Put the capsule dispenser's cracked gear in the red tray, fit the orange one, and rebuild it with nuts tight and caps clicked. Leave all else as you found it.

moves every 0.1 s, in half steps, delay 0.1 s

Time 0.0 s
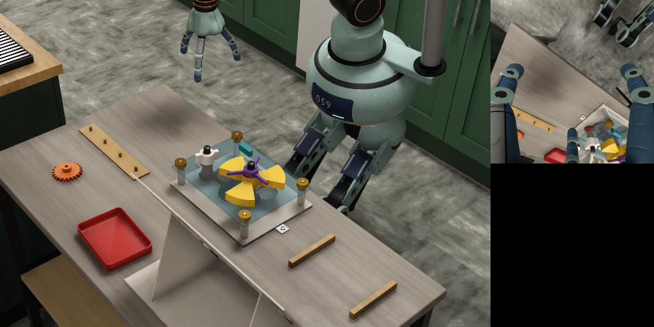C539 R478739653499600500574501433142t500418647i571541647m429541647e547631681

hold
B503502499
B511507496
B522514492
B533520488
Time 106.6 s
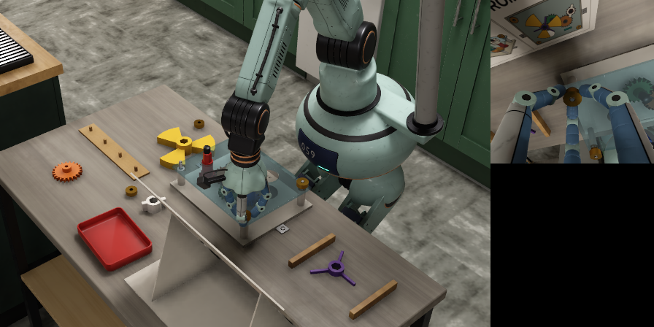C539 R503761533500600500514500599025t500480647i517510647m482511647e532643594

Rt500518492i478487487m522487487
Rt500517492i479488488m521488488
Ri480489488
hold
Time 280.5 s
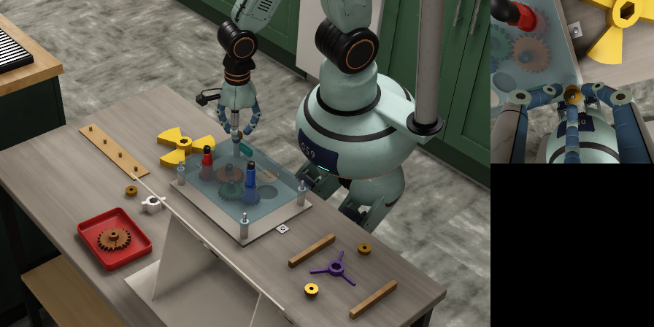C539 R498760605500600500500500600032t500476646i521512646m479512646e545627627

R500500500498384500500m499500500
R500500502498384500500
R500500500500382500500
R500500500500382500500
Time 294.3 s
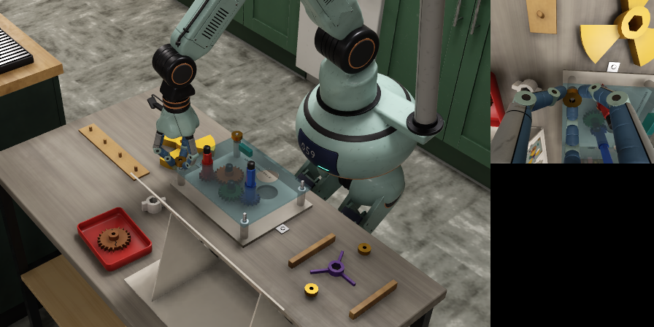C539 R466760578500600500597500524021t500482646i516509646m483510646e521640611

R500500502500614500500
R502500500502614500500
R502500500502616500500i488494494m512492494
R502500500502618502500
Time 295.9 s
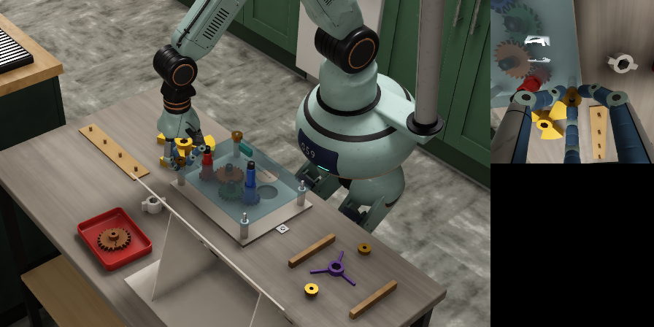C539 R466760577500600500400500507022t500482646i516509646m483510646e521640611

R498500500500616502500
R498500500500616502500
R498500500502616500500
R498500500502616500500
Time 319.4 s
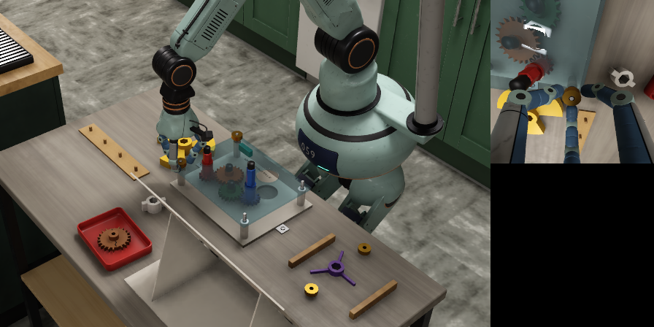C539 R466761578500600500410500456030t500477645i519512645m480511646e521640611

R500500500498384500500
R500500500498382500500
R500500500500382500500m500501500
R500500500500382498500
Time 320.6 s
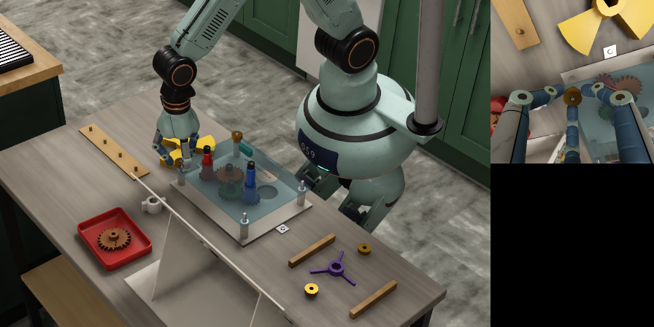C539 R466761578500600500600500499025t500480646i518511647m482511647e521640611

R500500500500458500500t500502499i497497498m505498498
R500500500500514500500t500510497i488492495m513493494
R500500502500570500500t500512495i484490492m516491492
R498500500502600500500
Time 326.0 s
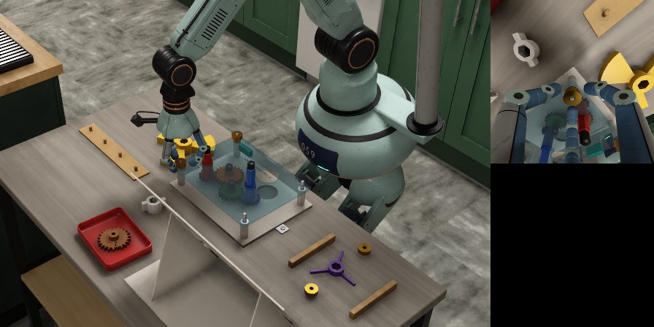C539 R466760578500600500548500588038t500473646i524514647m477513646e521640611

R507436492500428500500
R515440481500406500500
R524452472500398498500
R535472458500396498500
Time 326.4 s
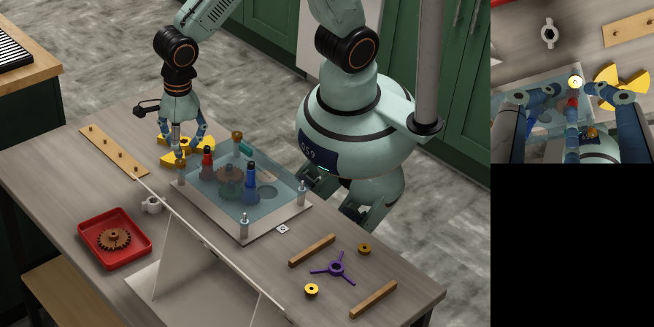C539 R468746575500600500493500600038t500473646i524514647m477513646e529635615

R546490447498392498500
R555508438498392498500
R559518430498394500500
R561522428498396500500
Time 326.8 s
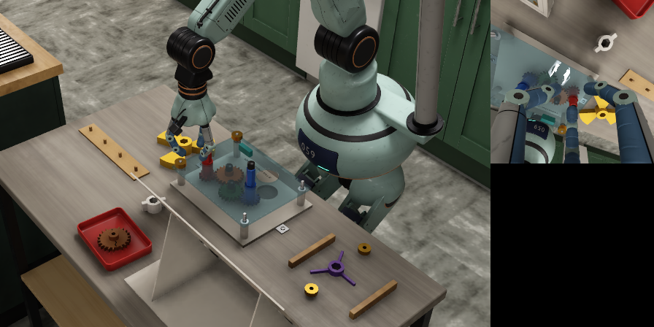C539 R477744565500600501429500570038t500473646i524514647m477513646e532634612

R563522430498396498500
R563522430500394498500
R561522428498394498500
R562522426498394498500
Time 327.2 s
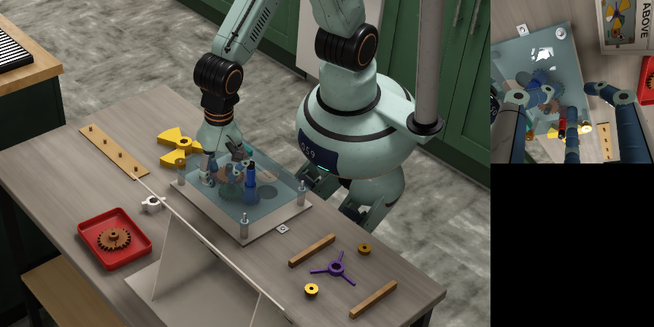C539 R493750547500600501401500487038t500473646i524514647m477513646e533638603

R561522428498396498500
R561522430498396498500
R563522428498394498500
R563522428498394500500
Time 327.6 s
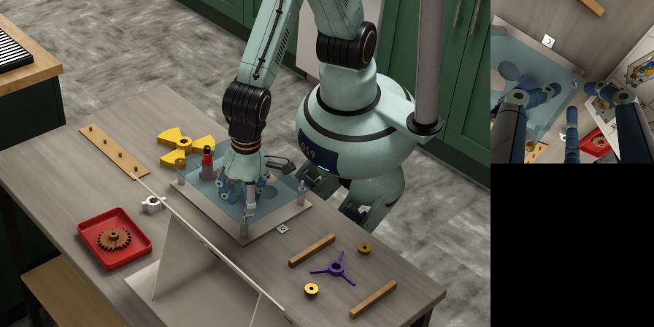C539 R505754532500600501433500426038t500473646i524514647m477513646e535641596

R561522430498394500500
R561522428498394498500
R561522428500396498500
R563522428500394498500
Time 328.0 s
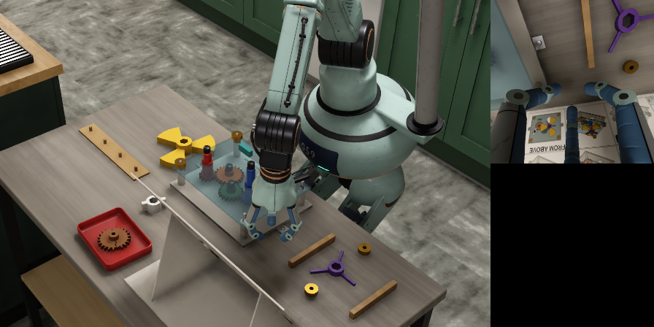C539 R519759516500600500509500400038t500473646i524514647m477513646e538647585

R563522430498394498500
R559520434498400498500
R550520441498412500500
R535520458498440500500
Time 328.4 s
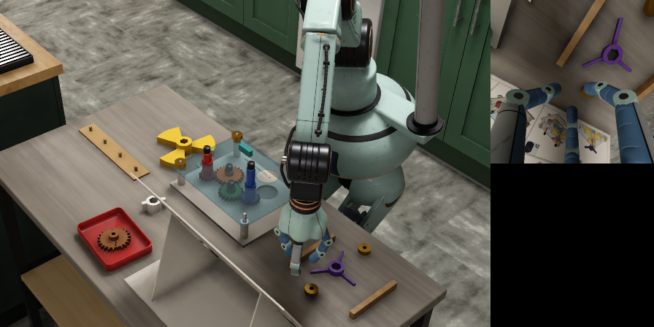C539 R532763501500600501577501436038t500473646i524514647m477513646e543656574

R520520479498468498500
R507512492498488498500
hold
R500500500500500500500
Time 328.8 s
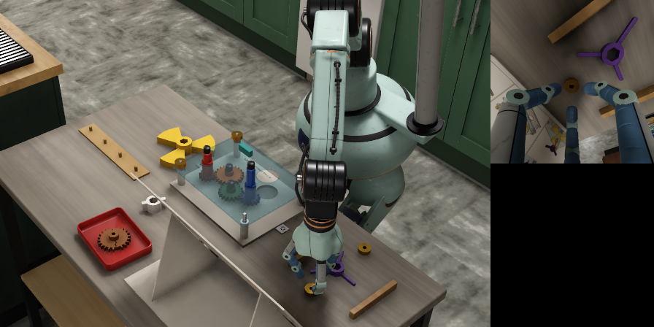C539 R538767495500600500593500462038t500473646i524514647m477513646e545661569

hold
R498502502
R498512502
R498522502
R500528502
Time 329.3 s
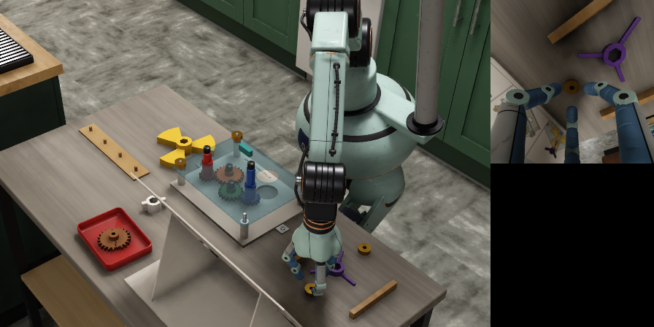C539 R537769495500600500593500462038t500473646i524514647m477513646e545661569

R500530502
R498528500
R498522500
R500512500
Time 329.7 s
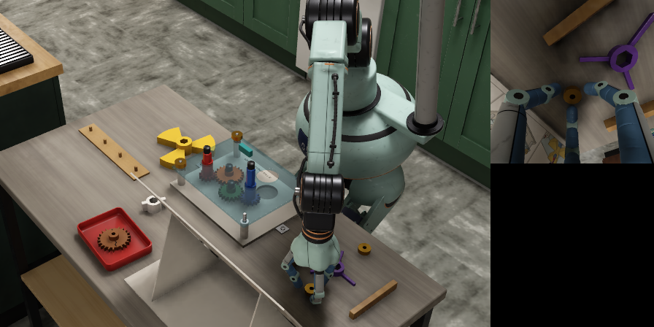C539 R537775495500600500593500462038t500473646i524514647m477513646e544664567

hold
hold
Rt500505501i495497500m505498501
Rt500511501i489494500m510495501
Rt500511500i489494500m510494500
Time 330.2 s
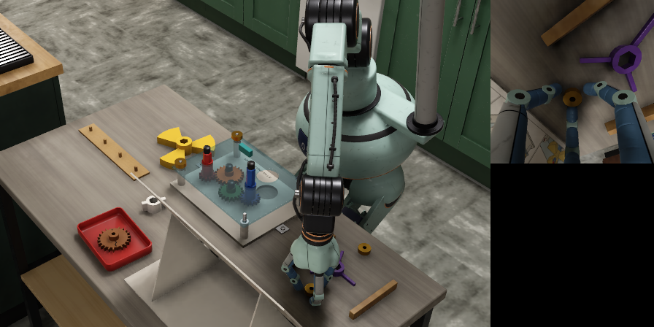C539 R537776495500600500593500462034t500476647i522513647m478512647e544664566

R500502500t500504499i495497498m505497498
Rt500506496i491494495m509494495
Rt500511494i486491492m514492492
hold
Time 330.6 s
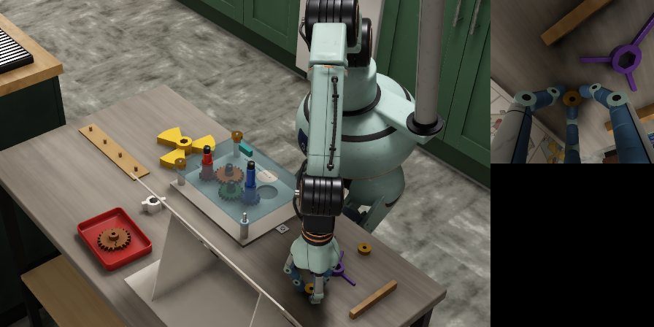C539 R537776495500600500593500462022t500481646i517510647m483510647e544664566

hold
R498488504500492500500
R491474511500480500500
R472468530500466500500
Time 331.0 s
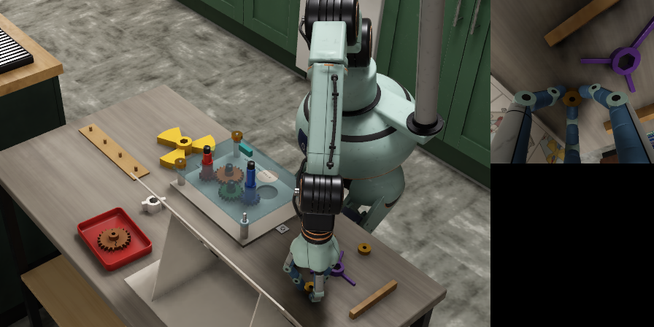C539 R537775496500600500594500467022t500481646i516510646m484510646e544664567

R454468551500454500500
R445466562500446500500
R441462568500440500500
R437462570500438500500
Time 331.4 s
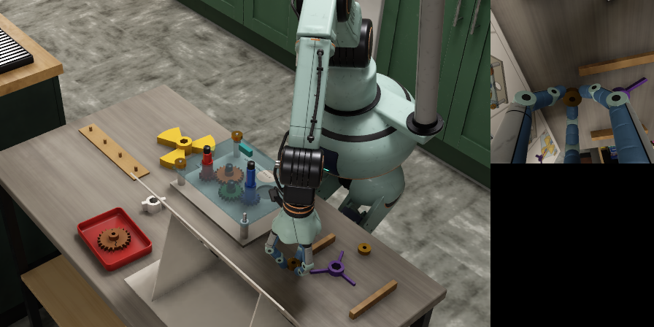C539 R527767507500600499600500502022t500481646i516510646m484510646e540655575

R437462570500438500500
R437462570500438500500
R439464568502438500500
R445466562502442500500
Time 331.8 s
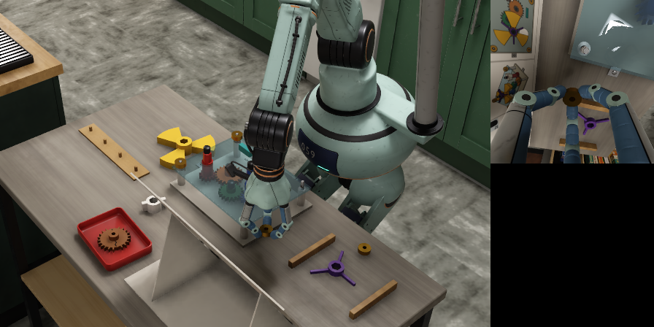C539 R513759523500600499588500548022t500481646i516510646m484510646e536646588

R452472553500452500500
R467488536500466500500
R483502519502482500500
R493506508502492500500
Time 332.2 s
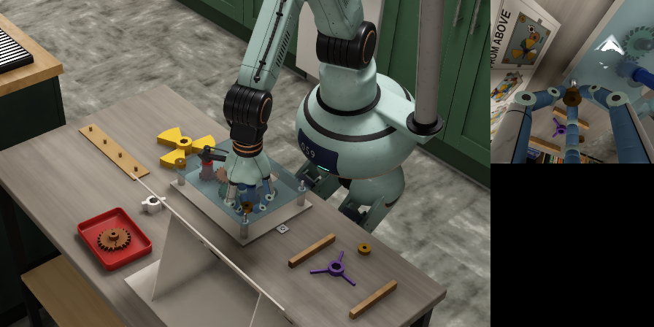C539 R504755533501600499568500573022t500481646i516510646m484510646e534641596

Ri488491493m512492493
R500500500
hold
R500502498
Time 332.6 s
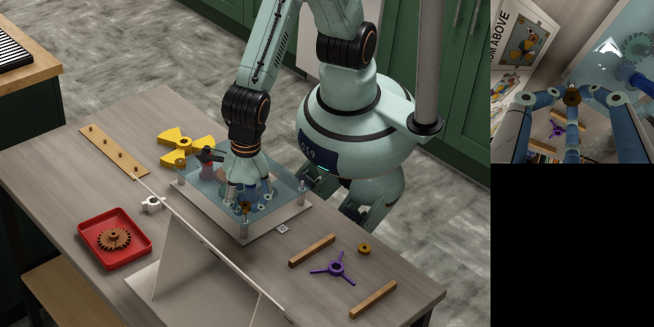C539 R503755534500600500567500574021t500481646i516509646m484509646e534641596

R500510498
R498518500
R498522500
R500522500
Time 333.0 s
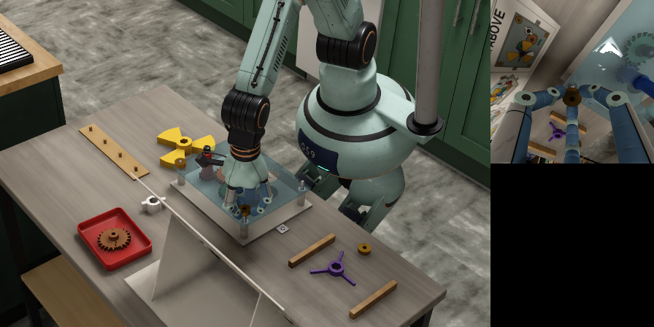C539 R503758534500600500567500574021t500481646i516509646m484509646e533642595

hold
hold
hold
R498502498500550502500
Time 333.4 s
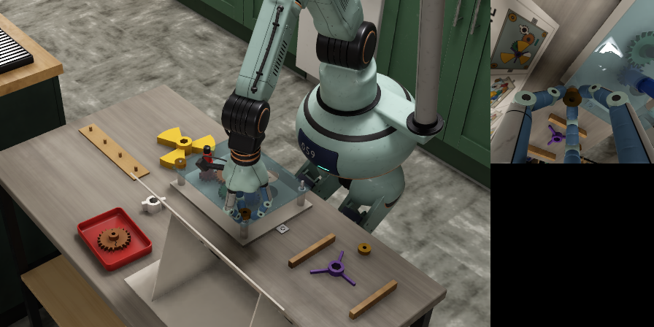C539 R503760534500600500567500574021t500482646i516510646m483510646e532643594

R498502498500598502500
R498500500500614500500
R498500500502616500500i487490493m511490494
R500502500502618500500
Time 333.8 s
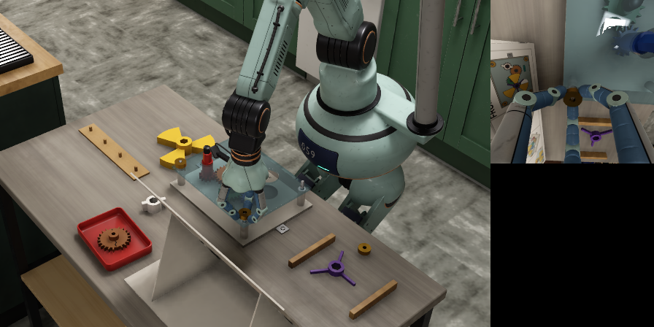C539 R503760533500600500599500515022t500482646i517510646m484510646e533643594

R500502500500618500500
R498500500500618500500
R498500500502616500500
R500502500502614500500
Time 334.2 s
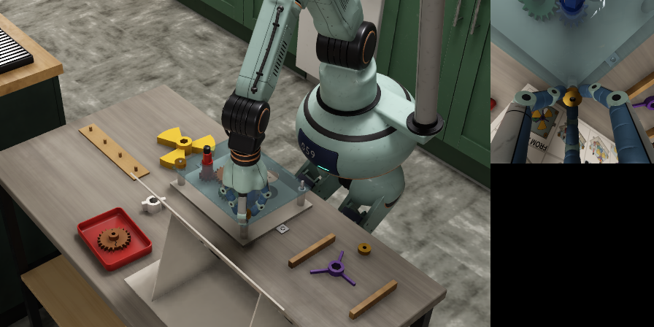C539 R503760533500600500573500432021t500482646i517509646m484510646e532643594

R500500500500614502500
R500500500500616502500i486492492
R500502500500616500500
R500502500502616500500
